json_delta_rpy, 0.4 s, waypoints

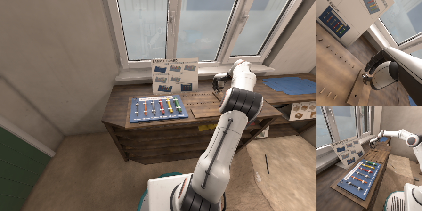R 722 -455 68, 4 -22 -97, 100 0 4, 18, tips 21 47 177, 33 86 178, 9 86 178, -14 57 94, -31 56 84. Base. Head -7 42. Camera 25 144 578, 74 -9 -67, -12 -99 0

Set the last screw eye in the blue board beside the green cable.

{"arm": {"position": {"x": 0.2, "y": 0.2, "z": -11.1}, "rotation": {"roll": -0.1, "pitch": -0.1, "yaw": 0.0}, "thumb": {"thumb_x": 0.1, "thumb_y": -0.3, "thumb_z": 0.1}, "index": {"index_x": 0.3, "index_y": 0.6, "index_z": -0.1}, "middle": {"middle_x": 0.3, "middle_y": 0.5, "middle_z": 0.3}, "ring": {"ring_x": -0.5, "ring_y": 0.0, "ring_z": -0.4}, "little": {"little_x": 0.6, "little_y": -0.4, "little_z": -0.1}}, "base": {"forward": 0.2, "left": 0.0, "turn_left": 0.0}, "head": {"pan": 0.0, "tilt": -0.1}}
